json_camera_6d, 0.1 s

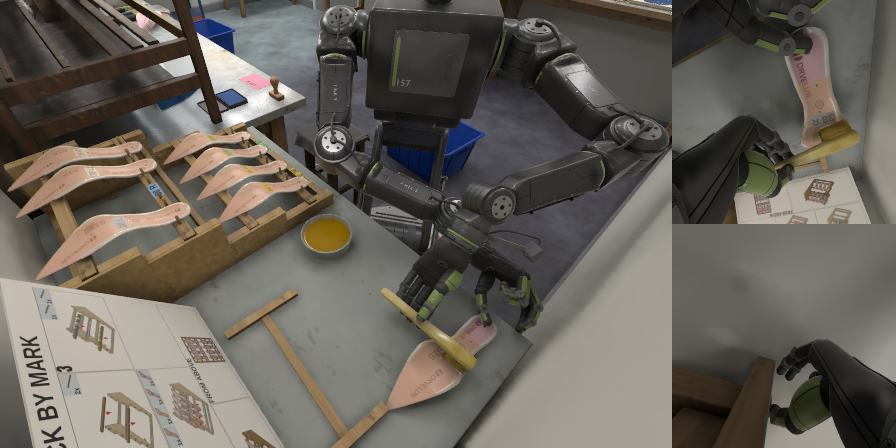R 307 178 602, -20 91 -37, 96 10 -28, 40, tips 14 19 124, 24 74 125, 6 74 125, -10 40 66, -22 39 59. L 141 154 548, -59 66 -46, 9 -51 -85, 3, tips 15 -41 122, 21 -57 126, 4 -61 125, -13 -62 121, -27 -65 110. Base. Camera 1387, -1 -67 -75
{"right": {"position": [0.307, 0.178, 0.602], "rotation": [0.214, 0.411, 0.886, 0.956, 0.098, -0.276], "gripper": 0.040, "thumb": [0.014, 0.019, 0.124], "index": [0.024, 0.074, 0.125], "middle": [0.006, 0.074, 0.125], "ring": [-0.010, 0.040, 0.066], "little": [-0.022, 0.039, 0.059]}, "left": {"position": [0.141, 0.154, 0.548], "rotation": [0.801, 0.545, -0.247, 0.085, -0.512, -0.855], "gripper": 0.003, "thumb": [0.015, -0.041, 0.122], "index": [0.021, -0.057, 0.126], "middle": [0.004, -0.061, 0.125], "ring": [-0.013, -0.062, 0.121], "little": [-0.027, -0.065, 0.110]}, "base": [0.000, 0.000, 0.000]}

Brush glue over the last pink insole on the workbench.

{"right": {"position": [0.306, 0.182, 0.607], "rotation": [0.224, 0.401, 0.888, 0.954, 0.095, -0.284], "gripper": 0.041, "thumb": [0.027, 0.018, 0.125], "index": [0.024, 0.074, 0.125], "middle": [0.006, 0.075, 0.125], "ring": [-0.010, 0.040, 0.066], "little": [-0.021, 0.039, 0.059]}, "left": {"position": [0.138, 0.152, 0.551], "rotation": [0.801, 0.546, -0.246, 0.086, -0.511, -0.855], "gripper": 0.000, "thumb": [0.018, -0.059, 0.114], "index": [0.019, -0.043, 0.120], "middle": [0.004, -0.060, 0.125], "ring": [-0.012, -0.059, 0.119], "little": [-0.027, -0.065, 0.110]}, "base": [0.000, 0.000, 0.000]}
